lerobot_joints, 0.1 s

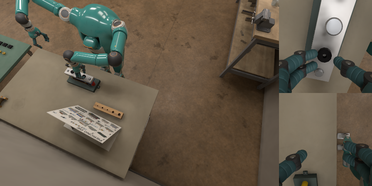R joints 72 116 -47 131 116 -88 -141, 290 -373 1069, 0 0 -100, -100 0 0, 62, tips 0 -40 145, 12 39 147, -12 39 147. L joints 105 49 -76 108 -78 87 -88, 409 59 1012, 0 0 -100, -98 -19 0, 26, tips 0 22 145, 12 -21 146, -12 -21 146. Torso joints 472. Base. Camera 780 714 1983, -36 -17 -92, -37 93 -2
{"right_j1.pos": 72.2, "right_j2.pos": 116.0, "right_j3.pos": -46.8, "right_j4.pos": 130.8, "right_j5.pos": 116.3, "right_j6.pos": -88.0, "right_j7.pos": -141.4, "right_grip.pos": 49, "right_thumb_x.pos": 0.0, "right_thumb_y.pos": -40.2, "right_thumb_z.pos": 145.3, "right_index_x.pos": 11.5, "right_index_y.pos": 39.1, "right_index_z.pos": 146.8, "right_middle_x.pos": -11.5, "right_middle_y.pos": 39.1, "right_middle_z.pos": 146.9, "left_j1.pos": 105.1, "left_j2.pos": 48.8, "left_j3.pos": -76.2, "left_j4.pos": 107.6, "left_j5.pos": -78.3, "left_j6.pos": 87.3, "left_j7.pos": -88.0, "left_grip.pos": 21, "left_thumb_x.pos": 0.0, "left_thumb_y.pos": 22.0, "left_thumb_z.pos": 144.7, "left_index_x.pos": 11.5, "left_index_y.pos": -21.1, "left_index_z.pos": 146.3, "left_middle_x.pos": -11.5, "left_middle_y.pos": -21.0, "left_middle_z.pos": 146.3, "t1.pos": 471.6, "forward.pos": 0.0, "left.pos": 0.0, "turn_left.pos": 0.0}

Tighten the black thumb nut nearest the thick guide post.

{"right_j1.pos": 72.2, "right_j2.pos": 116.0, "right_j3.pos": -46.7, "right_j4.pos": 130.9, "right_j5.pos": 116.3, "right_j6.pos": -88.0, "right_j7.pos": -141.3, "right_grip.pos": 50, "right_thumb_x.pos": 0.0, "right_thumb_y.pos": -39.9, "right_thumb_z.pos": 145.4, "right_index_x.pos": 11.5, "right_index_y.pos": 39.5, "right_index_z.pos": 146.8, "right_middle_x.pos": -11.5, "right_middle_y.pos": 39.5, "right_middle_z.pos": 146.9, "left_j1.pos": 105.8, "left_j2.pos": 49.4, "left_j3.pos": -77.2, "left_j4.pos": 108.0, "left_j5.pos": -78.0, "left_j6.pos": 85.8, "left_j7.pos": -60.6, "left_grip.pos": 22, "left_thumb_x.pos": 0.0, "left_thumb_y.pos": 23.1, "left_thumb_z.pos": 145.7, "left_index_x.pos": 11.5, "left_index_y.pos": -21.8, "left_index_z.pos": 146.5, "left_middle_x.pos": -11.5, "left_middle_y.pos": -21.9, "left_middle_z.pos": 146.3, "t1.pos": 471.4, "forward.pos": -0.1, "left.pos": 0.1, "turn_left.pos": 0.0}
